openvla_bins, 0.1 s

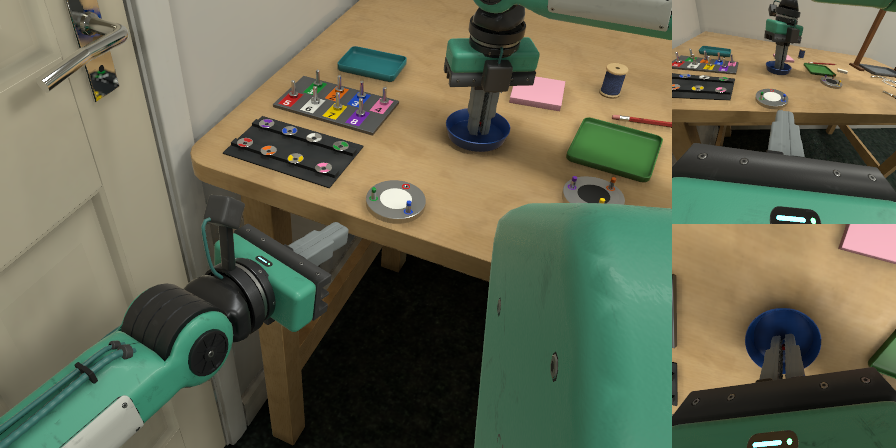R 201 -141 916, -1 74 67, 100 -3 5, 5. L -2 13 690, 64 -38 67, 76 43 -48, 0. Camera 1339, 0 -74 -68

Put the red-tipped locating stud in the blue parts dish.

128 128 128 128 128 128 46 128 128 128 128 128 128 1
